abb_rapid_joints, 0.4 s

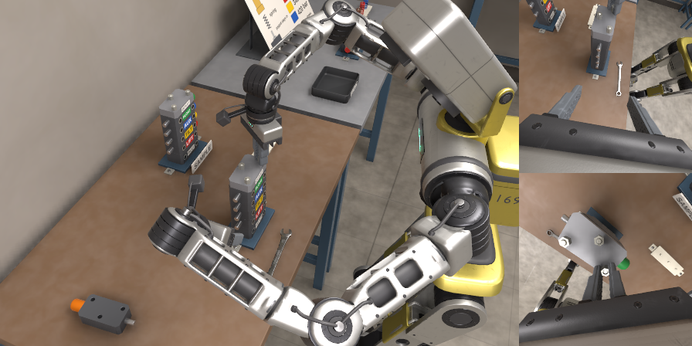R joints 112 12 -103 83 -67 86 28, 451 -6 1063, 0 0 -100, 64 -77 0, 12. L joints 72 47 -46 72 -69 106 -72, 489 244 1081, -14 -65 -75, -98 22 0, 79. Torso joints 424. Base. Camera 289 853 1856, 14 -71 -69, -98 -19 0
T_ROB_R: MoveAbsJ [112.5,11.8,-102.7,82.6,-67.1,85.8,28.0], vmax, fine, tool0;
T_ROB_R: g_MoveTo 12.1;
T_ROB_L: MoveAbsJ [72.3,47.2,-46.2,71.8,-68.8,106.0,-71.7], vmax, fine, tool0;
T_ROB_L: g_MoveTo 78.9;
Set_torso [423.6];
Set_base [0.0,0.0,0.0];

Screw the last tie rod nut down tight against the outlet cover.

T_ROB_R: MoveAbsJ [116.9,10.6,-108.7,82.6,-61.7,81.6,79.2], vmax, fine, tool0;
T_ROB_R: g_MoveTo 0.1;
T_ROB_L: MoveAbsJ [72.4,47.2,-46.2,71.7,-68.8,106.2,-71.6], vmax, fine, tool0;
Set_torso [422.6];
Set_base [0.1,0.0,0.0];
